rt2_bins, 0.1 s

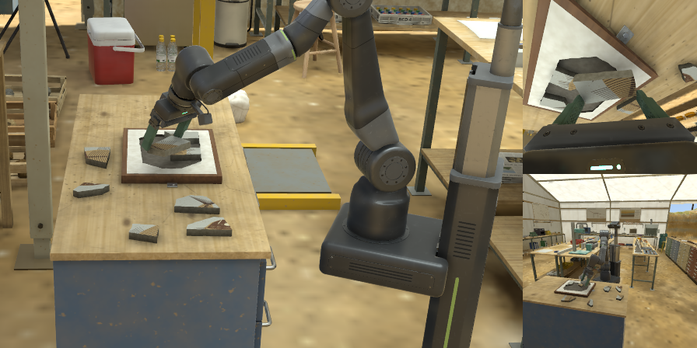R 566 155 995, 40 -17 -90, 39 92 0, 94. Base. Camera -173 1927 1770, 24 -88 -41, -95 -29 6

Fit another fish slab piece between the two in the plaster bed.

0 129 118 128 128 129 114 64 128 128 128
